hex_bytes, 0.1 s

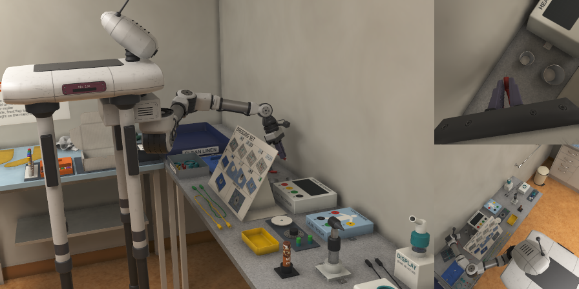R 278 726 2163, 36 92 -17, -42 0 -91, 11. Base. Camera 836, -1 29 96, 100 3 0

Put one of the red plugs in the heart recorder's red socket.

8998D28077F8726844FFE800800800
